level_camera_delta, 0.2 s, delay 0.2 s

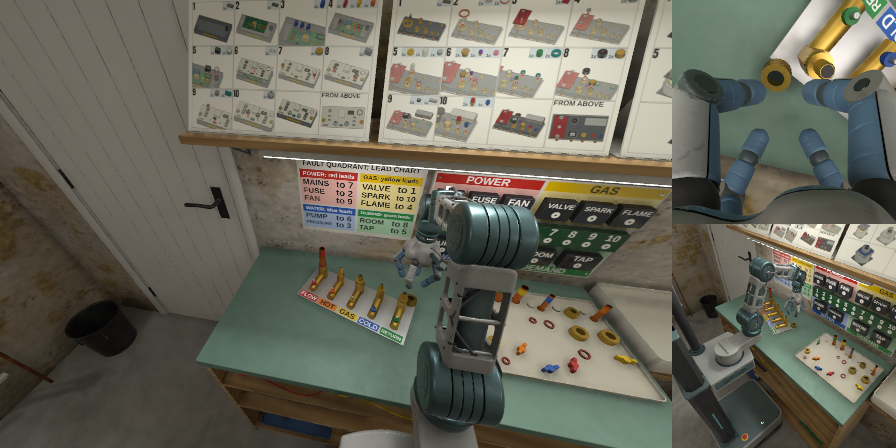R 253 616 510, -5 99 -9, -83 1 56, 52, tips 0 -35 157, 35 0 158, 0 35 157, -36 0 157. Base. Camera 735, 0 61 79, 100 0 0

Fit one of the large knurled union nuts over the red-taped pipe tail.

R511510502495467508501t500500500i500500500m500500500r501500500 B500500500
